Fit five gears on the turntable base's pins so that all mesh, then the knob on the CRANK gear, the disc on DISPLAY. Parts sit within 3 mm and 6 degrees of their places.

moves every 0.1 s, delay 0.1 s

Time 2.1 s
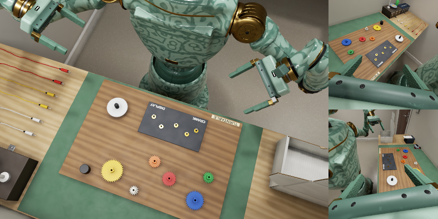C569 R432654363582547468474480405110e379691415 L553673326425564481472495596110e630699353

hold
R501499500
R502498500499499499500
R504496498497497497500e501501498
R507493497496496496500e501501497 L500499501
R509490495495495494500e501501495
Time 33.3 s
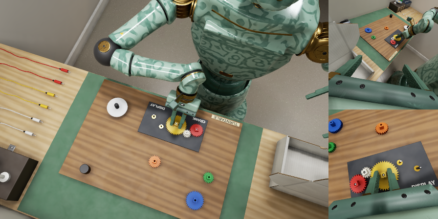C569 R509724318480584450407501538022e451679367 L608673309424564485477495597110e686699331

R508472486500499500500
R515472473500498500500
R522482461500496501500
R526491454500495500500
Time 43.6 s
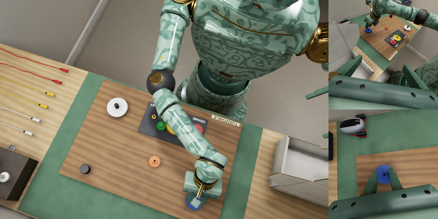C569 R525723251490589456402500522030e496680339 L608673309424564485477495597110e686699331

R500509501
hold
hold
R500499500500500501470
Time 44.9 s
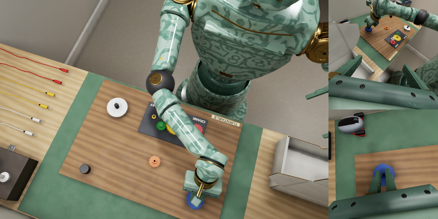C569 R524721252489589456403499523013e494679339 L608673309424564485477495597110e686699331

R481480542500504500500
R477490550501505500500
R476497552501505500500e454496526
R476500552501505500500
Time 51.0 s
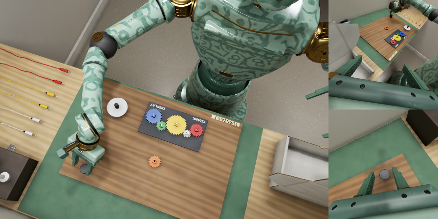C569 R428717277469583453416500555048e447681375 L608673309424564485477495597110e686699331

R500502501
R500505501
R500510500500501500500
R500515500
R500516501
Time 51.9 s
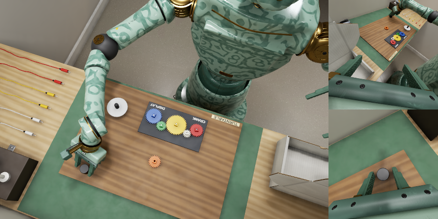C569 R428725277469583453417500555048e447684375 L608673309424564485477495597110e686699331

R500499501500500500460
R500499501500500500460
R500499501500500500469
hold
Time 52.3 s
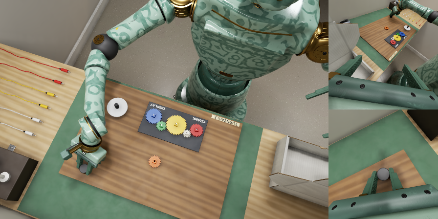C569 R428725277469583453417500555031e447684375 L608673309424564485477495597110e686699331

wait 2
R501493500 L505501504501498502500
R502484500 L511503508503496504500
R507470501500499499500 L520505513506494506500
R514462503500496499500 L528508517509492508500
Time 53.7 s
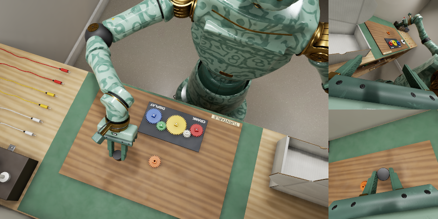C569 R464704286493583445404509526031e443677381 L633689326413542475457458580110e671731371

R559490514499484495500 L516548509509491508500e467505563
R558490514500485495500 L512550506508492507500e468500552
R555491513500485495500 L507552503506494506500e472497541
R550492511500486495500 L504553501505495505500e476497531
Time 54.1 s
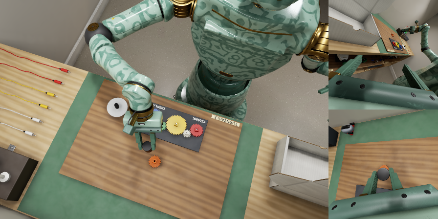C569 R488699292510582444401515504031e443676380 L640709330411533468454442568110e657734397

R538494508500490496500 L502553500505495504500e479498523
R524496506500494498500 L501553500505495504500e481498516
R511498503500497499500 L501553500505495504500e484499511
L501552499505495504500e487501506
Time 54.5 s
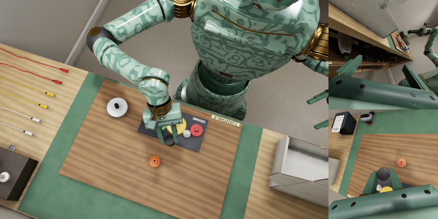C569 R504697296522582447403519489031e445676376 L640731330411528464455434560110e647733407

R501500500 L501549499505495504500e490502502
L500544499505495503500e492503499
L500532500503497502500e495503498
L501519500502498501500
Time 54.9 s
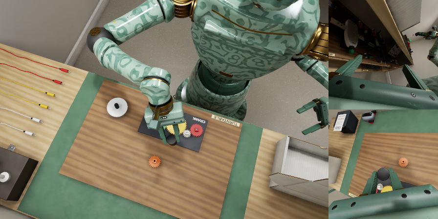C569 R505697296523582447403520488031e445676375 L640752330412524459456427552110e643733408

L501509500
hold
L500500500
hold
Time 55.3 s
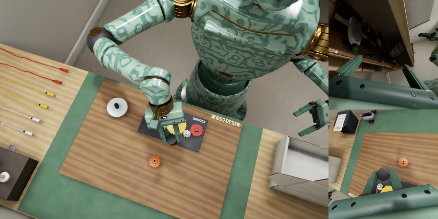C569 R505697296523582447403520488031e445676375 L641758330412524458456426550110e642734408

R501500501
R504501504499499501500
R510502507499497502500
R519505513499495504500
R528508519499493506500
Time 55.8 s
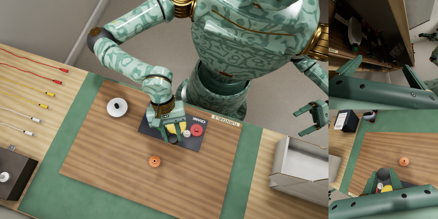C569 R506697298523581447403518486031e445676375 L640758330412524458455426550110e642734408

R535511523498492508500
R537513524498492508500
R532513521498493507500
R524512516499494505500
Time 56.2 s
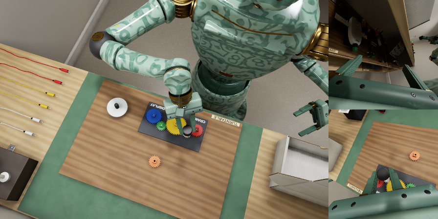C569 R520702307520582446403508476031e448677371 L641758330412524458455426550110e642734408

R518513512500495504500
R514516510500496503500
R509519506500498502500
R504520503
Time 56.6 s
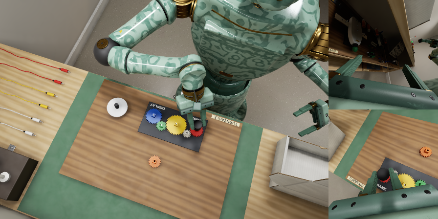C569 R528708312518583447405501469031e452679366 L641758330412524458455426550110e642734408

R501519501
R500514501
R500507501
hold
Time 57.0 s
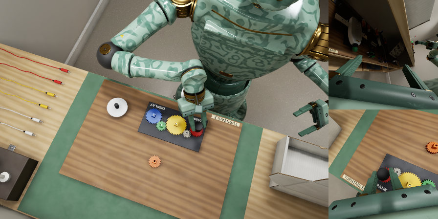C569 R529716313518583447405500468031e453684367 L641758330412524458455426550110e642734408

R500500500
hold
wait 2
R499501500499499500500
R499503500
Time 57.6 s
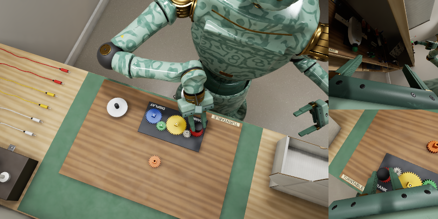C569 R529717313518583447405500468031e453685367 L641758330412524458455426550110e642734408

R499505501
R500506501
R501506501
R501506500
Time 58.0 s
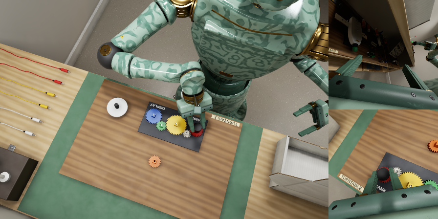C569 R529719313518582446405500467031e452686368 L641758330412524458455426550110e642734408

R500508500
R500511500
hold
hold
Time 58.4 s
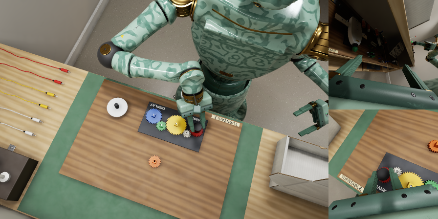C569 R529719313519581445405500467031e452687369 L641758330412524458455426550110e642734408

R500507500
R500504500
R501503500502498501500
R501503500501496501500
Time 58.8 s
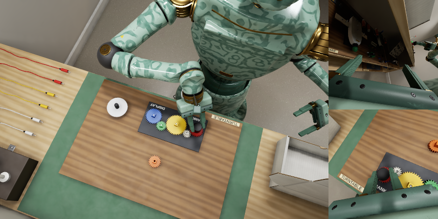C569 R529719313519582446406500467031e452687369 L641758330412524458455426550110e642734408

R501503500501495501500
R500503500501496500500
R500503500500501500500
R500503500500506500500
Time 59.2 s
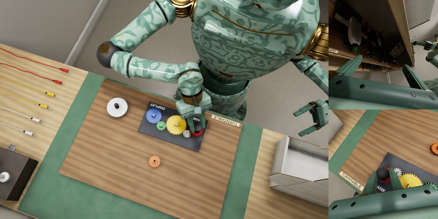C569 R529719313522582447408500462031e452687369 L641758330412524458455426550110e642734408

R500503500501508501500
R500503500501507500500
R500503500500506500500
R500500500500504500500
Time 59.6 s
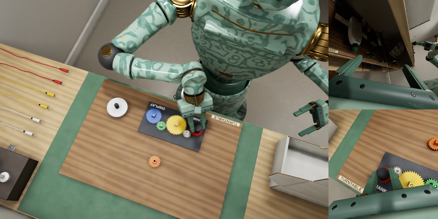C569 R529720313516582446404500472031e453687368 L641758330412524458455426550110e642734408

R500499500500499500500
R500499500500494500500
R500500501500494500500
hold
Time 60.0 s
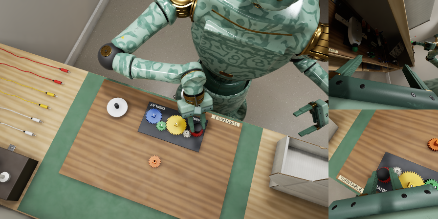C569 R529720313518582446405500469031e453687368 L641758330412524458455426550110e642734408

hold
hold
R500502500
R500504500
R500505500
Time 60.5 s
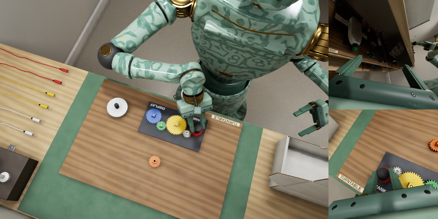C569 R529720313518582446405500468031e452687368 L641758330412524458455426550110e642734408

R500504500
hold
hold
hold
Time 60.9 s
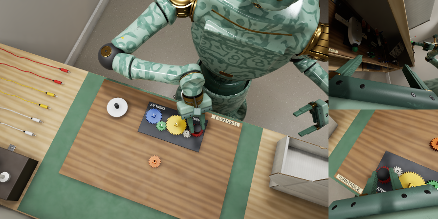C569 R529722313518582446405500468031e453688369 L641758330412524458455426550110e642734408

R500500501500500500511
hold
hold
hold
R500496500
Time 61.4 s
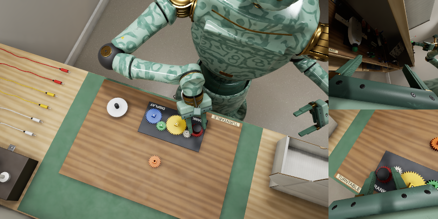C569 R529722313518582446405500468042e452688369 L641758330412524458455426550110e642734408

R500490500
R497481501500501500500
R489471504501504500500
R477470507502509500492
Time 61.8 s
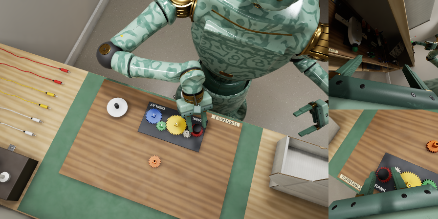C569 R528716313518582446405500469042e452685368 L641758330412524458455426550110e642734408

R465479511502514500500
R457489513502517499500
R454495514503518499500
R453499514503518500500
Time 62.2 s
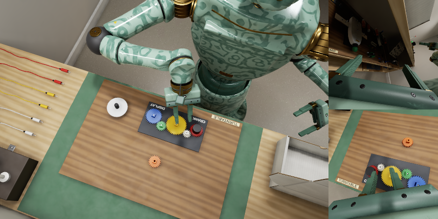C569 R512708317507584446401502489034e445676376 L641758330412524458455426550110e642734408

R454500514503517500500
R454501515503517500500
R454501515503518500500
R454501515503518500500
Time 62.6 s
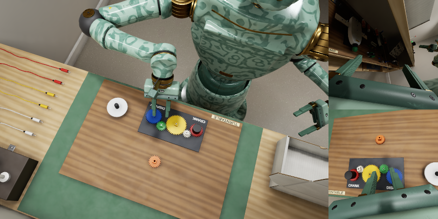C569 R493708323495586449401502514034e438672391 L641758330412524458455426550110e642734408

R454501515502518500500
R454501515502518500500
R455501515503518500500
R456502515503517500500
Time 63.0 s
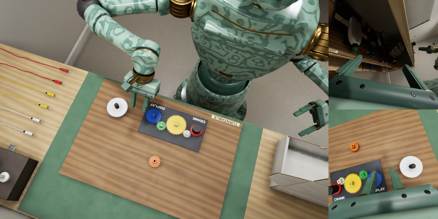C569 R473709329483588455408502540034e435671406 L641758330412524458455426550110e642734408

R458504515503516500500
R464506513502514500500
R472508510502511500500
R480510507501508500500
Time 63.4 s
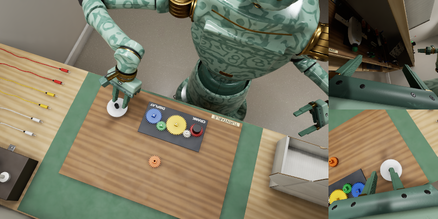C569 R456711334474589463419501559034e435670416 L641758330412524458455426550110e642734408

R489513504
R496511502500502500500
hold
hold
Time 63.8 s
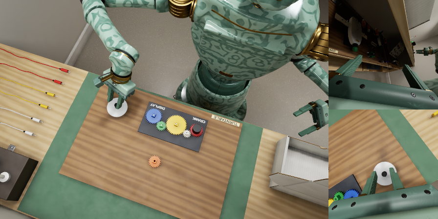C569 R452716335473590465423501564034e435671419 L640758330412524458455426550110e642734408

hold
R500503500
R500508500
R501513500
R501516500
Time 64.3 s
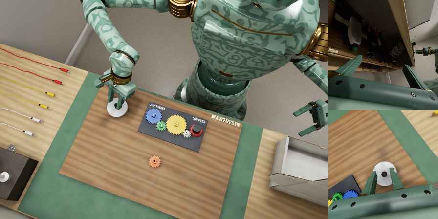C569 R452717335472590465423501564034e435671419 L641758330412524458455426550110e642734408

R501514500500500501500
R500510501
R500505501
hold
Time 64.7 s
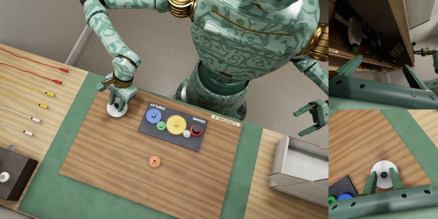C569 R452723335472589465423500564034e435673419 L641758330412524458455426550110e642734408

hold
R501500500500500500466
hold
hold
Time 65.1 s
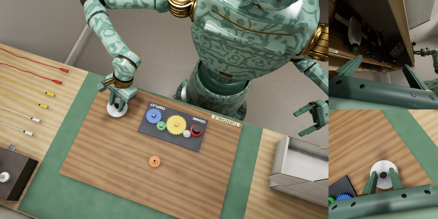C569 R452724335472589465423500564019e435673419 L641758330412524458455426550110e642734408

hold
R500499500
R500493500
R501485500
R504473499500498499500
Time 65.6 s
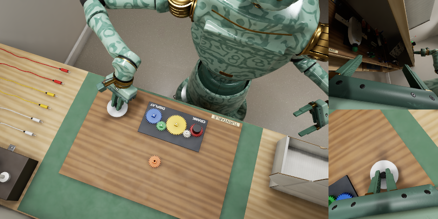C569 R452723335472589465423500564014e435673419 L640758330412524458455426550110e642734408

R511464497500497498500
R525463492499494495500
R539469487499490493500
R549477484499487491500
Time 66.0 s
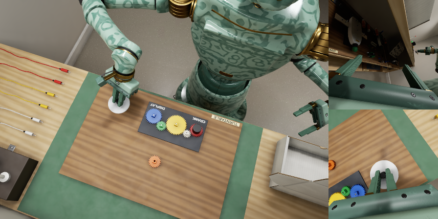C569 R458710334477590463420503560014e435670416 L640758330412524458455426550110e642734408

R552483483498487490500
R550486484498487490500
R546488486498488491500
R534491490498491493500
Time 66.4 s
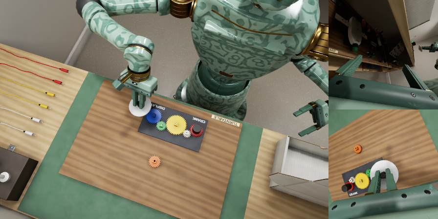C569 R478702328496591459411515544014e435669403 L641758330412524458455426550110e642734408

R521494494499495496500
R510498498e501497494
Re500497499
hold
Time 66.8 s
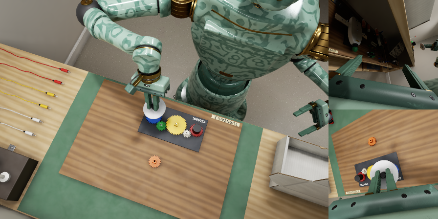C569 R489699325505591458409522536014e436668397 L640758330412524458455426550110e642734408

hold
R500499500
hold
R500500500500505501500
R499502501501510503500
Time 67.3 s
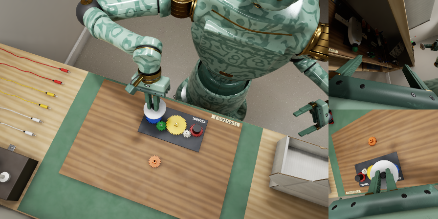C569 R489699325505591458409522536014e436668397 L641758330412524458455426550110e642734408

R498503502502514505500
R498503502502516507500
R499503502502517507500
R499504502503517506500
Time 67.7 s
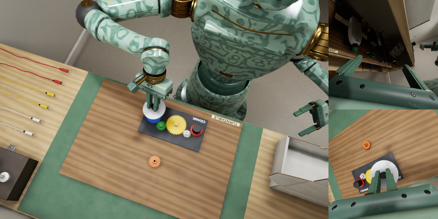C569 R488700325492591460416515552014e438665392 L641758330412524458455426550110e642734408

R499506503503517506500
R499507503502517506500
R499509503502517506500
R498512502502517506500
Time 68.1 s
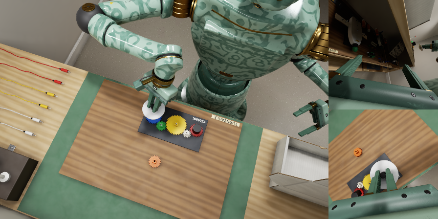C569 R488703326475591468431507572014e441659383 L640758330412524458455426550110e642734408

R499517502502512505500
R500521502501507503500
R500521502
R500516501
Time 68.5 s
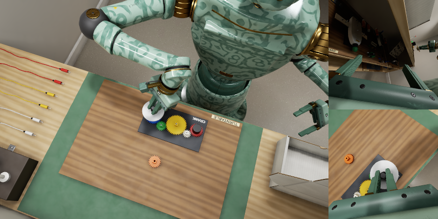C569 R488710327463590475445500583014e445657376 L641758330412524458455426550110e642734408

R500509500
hold
hold
hold
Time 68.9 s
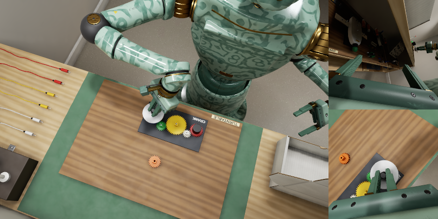C569 R487715327463590476445500584014e445660376 L641758330412524458455426550110e642734408

R501501501
R501503501500501499500
R501505501
R500505501
R500506501
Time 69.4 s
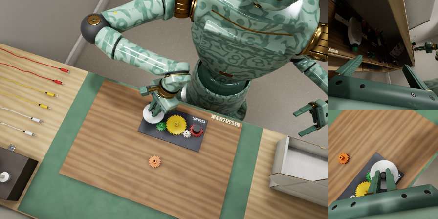C569 R488716327464590476446501584014e445661376 L641758330412524458455426550110e642734408

R500506501
R500506501
R501506501
hold
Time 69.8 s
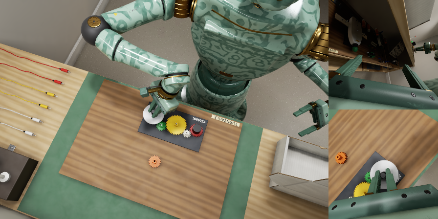C569 R487719327464590476446501584014e445663376 L641758330412524458455426550110e642734408

hold
R500500500500500500500
hold
hold
hold
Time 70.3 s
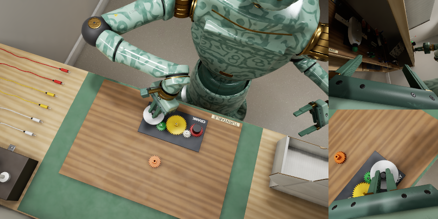C569 R488720327464590476446501584014e445664375 L641758330412524458455426550110e642734408

hold
R500500501500500500512
hold
R500500500
hold
R500496500
